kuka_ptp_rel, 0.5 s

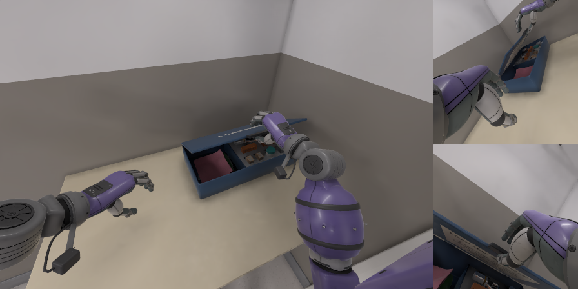R joints 27 7 25 129 -142 50 158, 527 -297 992, 75 4 -67, 66 4 75, 30, tips 15 24 124, 21 69 125, 4 69 125, -13 70 122. L joints 141 51 -144 130 -12 -23 106, 450 79 922, 23 -25 -94, -63 70 -34, 50, tips 15 -14 124, 21 -79 125, 4 -79 125, -13 -79 122. Torso joints 421. Base. Head -20 41. Camera 169 -29 1310, 70 -26 -66, -34 -94 0

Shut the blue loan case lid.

R: PTP_REL {A1 -7.55, A2 -0.11, A3 -0.56, A4 -1.56, A5 6.82, A6 -11.21, A7 -6.18}
R: GRIP(27.6)
R: SET_thumb({thumb_x 0.1, thumb_y 1.0, thumb_z 0.4})
L: PTP_REL {A1 0.12, A2 0.02, A3 -0.03, A4 0.02, A5 0.05, A6 0.04, A7 -0.01}
L: GRIP(49.9)
